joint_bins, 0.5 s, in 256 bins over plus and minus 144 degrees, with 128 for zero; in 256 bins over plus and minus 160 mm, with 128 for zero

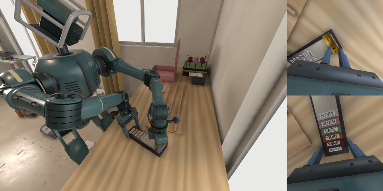R joints 96 -2 -113 107 -107 72 -64, 358 64 17, 29 -1 -96, -5 -100 -1, 79. L joints 77 12 -80 70 -105 92 100, 533 35 41, 1 0 -100, 69 -72 1, 24. Torso joints 337. Base. Camera 699 -300 563, -49 68 -54, 82 57 -3

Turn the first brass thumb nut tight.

128 128 128 128 128 128 128 170 128 128 128 128 128 128 129 20 128 128 128 128
